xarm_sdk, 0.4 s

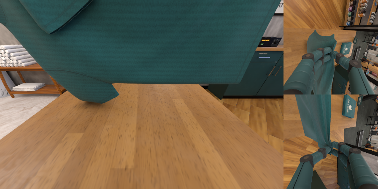R 478 -293 473, 65 1 -76, 76 -1 65, 0, tips 0 -8 145, 12 9 147, -12 8 147. L 485 325 476, 63 1 -77, 77 -1 63, 0, tips 0 11 146, 12 -7 147, -12 -8 147. Base. Head 0 30. Camera 199 0 243, 87 0 -50, 0 -100 0
right.set_servo_cartesian([478.5, -292.8, 473.5, 139.7, -0.5, 90.0])
right.set_gripper_position(0)
right.move_thumb(0.0, -8.2, 145.0)
right.move_index(11.5, 8.8, 146.6)
right.move_middle(-11.5, 8.0, 147.2)
left.set_servo_cartesian([485.4, 324.9, 476.4, 140.6, -0.7, 90.1])
left.set_gripper_position(3)
left.move_thumb(0.0, 10.5, 146.5)
left.move_index(11.5, -6.6, 147.1)
left.move_middle(-11.5, -7.5, 146.6)
base.move(0.0, 0.0, 0.0)
head.move(0.1, 30.1)

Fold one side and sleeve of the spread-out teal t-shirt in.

right.set_servo_cartesian([453.3, -290.6, 507.7, 133.6, -0.5, 90.1])
right.move_thumb(0.0, 13.3, 133.0)
right.move_index(11.5, -8.4, 138.2)
right.move_middle(-11.5, -10.0, 138.3)
left.set_servo_cartesian([461.3, 327.9, 511.1, 133.9, -0.6, 90.2])
left.set_gripper_position(0)
left.move_thumb(0.0, -15.3, 132.5)
left.move_index(11.5, 12.4, 137.4)
left.move_middle(-11.5, 9.3, 138.7)
head.move(0.2, 30.1)
